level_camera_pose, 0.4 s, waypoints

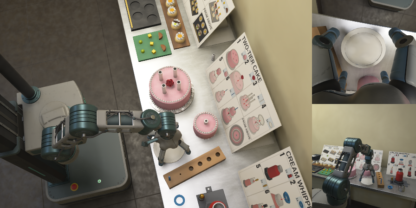R -44 1408 410, 0 100 0, 39 0 92, 157, tips 0 -88 157, 89 0 157, 0 88 158, -88 0 158. Base. Camera 2286, -6 92 39, 100 7 0
R489852352500600500539500592157t500500500i500500500m500500500r500500500 B500500500

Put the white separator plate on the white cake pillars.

R489862352500600500539500592157i499500501r501500500
